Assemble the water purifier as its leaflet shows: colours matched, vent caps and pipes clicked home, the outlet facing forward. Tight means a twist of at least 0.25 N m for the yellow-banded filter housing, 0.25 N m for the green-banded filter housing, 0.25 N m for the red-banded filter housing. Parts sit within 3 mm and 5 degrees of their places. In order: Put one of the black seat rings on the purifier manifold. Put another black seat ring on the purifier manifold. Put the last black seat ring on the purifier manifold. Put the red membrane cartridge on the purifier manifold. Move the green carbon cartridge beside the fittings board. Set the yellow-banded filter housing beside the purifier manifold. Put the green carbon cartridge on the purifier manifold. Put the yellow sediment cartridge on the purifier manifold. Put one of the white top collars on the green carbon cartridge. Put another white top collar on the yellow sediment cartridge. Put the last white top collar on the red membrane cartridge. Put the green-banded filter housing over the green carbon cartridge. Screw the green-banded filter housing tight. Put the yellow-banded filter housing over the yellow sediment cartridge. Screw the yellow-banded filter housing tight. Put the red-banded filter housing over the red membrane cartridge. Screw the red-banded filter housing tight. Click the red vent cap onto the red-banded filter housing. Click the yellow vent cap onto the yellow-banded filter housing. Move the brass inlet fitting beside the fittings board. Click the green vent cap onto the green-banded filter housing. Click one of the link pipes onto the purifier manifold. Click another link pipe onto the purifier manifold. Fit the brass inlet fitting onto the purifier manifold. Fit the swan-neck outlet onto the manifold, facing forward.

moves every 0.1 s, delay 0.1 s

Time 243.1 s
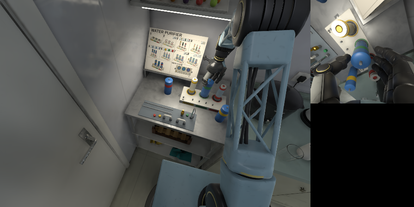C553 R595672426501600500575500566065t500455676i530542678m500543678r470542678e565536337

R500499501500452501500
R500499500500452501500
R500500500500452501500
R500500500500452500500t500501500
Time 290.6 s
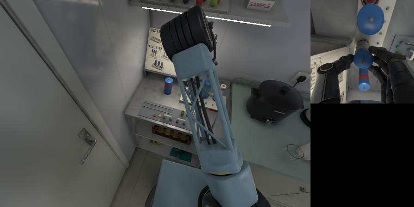C553 R571673434500600500472500404051t500465676i530525677m500540678r470524677e523550343

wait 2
R500500499500500500500
Rt500510498i500497499m500492499r500497499
R500500500t500501500i500500501m500500501r500500501
Rt500499500i500501500m500501500r500501500
R500500500500499500500
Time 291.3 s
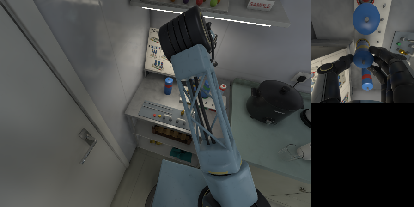C553 R571673434500600500468500405053t500464676i530526677m500541679r470525677e522551344

Rt500499499i500501499m500500499r500501499
Rt500499500i500502500m500501500r500502500
R500500500500494500500t500495500i500506500m500505500r500506500
R500500500500483500500t500491500i500515501m500509500r500516501
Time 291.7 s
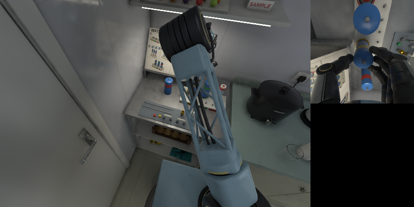C553 R571673434500600500470500405056t500463676i530528677m500542679r470527677e522551343

R501500500500471500500i500516501m500507500r500516501e509494498
R501499500501462501500t500495500i500510501m500503500r500511501
R501499500500456501500m500499499
R501499500500455500500m500497499
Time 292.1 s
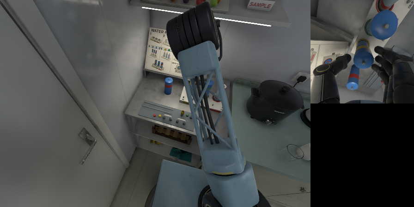C553 R572673434500600500517500401070t500455676i530543678m500549679r470542678e527548343

R501500500500455500500m500497500
R500500500500454501500m500497500
R502499500501454501500m500497500
R502500500501454501500m500497500
